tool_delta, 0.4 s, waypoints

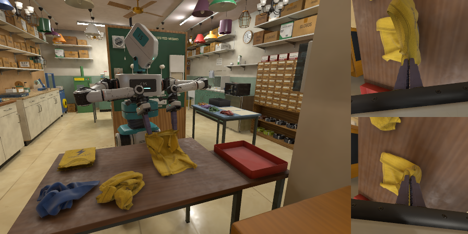R -154 336 982, 27 93 -27, -47 37 80, 4. L -4 337 1067, 6 92 -39, -46 37 81, 4. Base. Camera 1306, 0 24 97, 100 0 0

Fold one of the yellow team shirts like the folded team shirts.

R503581536489500501496 L495582536489500498496 B500500500
